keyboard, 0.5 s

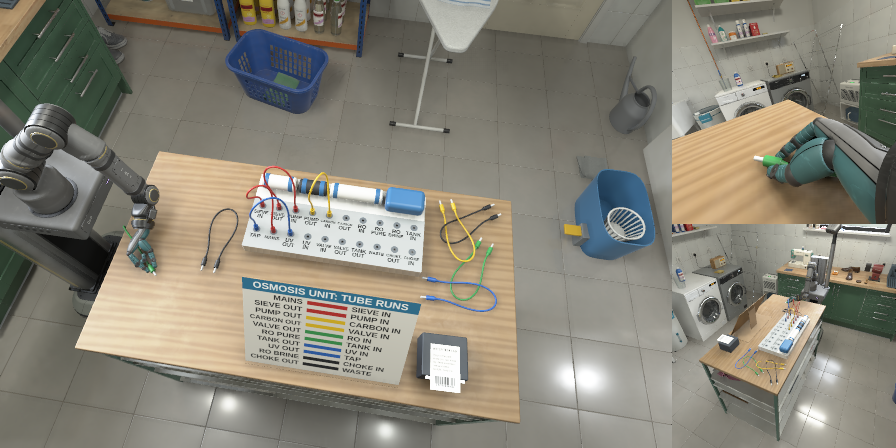R -534 1181 448, 53 52 -67, -78 0 -62, 3, tips 13 28 105, 13 51 107, 6 37 62. Base. Camera 1191, 2 89 45, 100 -2 0

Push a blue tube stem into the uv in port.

> x3 thumb 4 24 -10 index 4 -19 -11 middle 0 0 -5
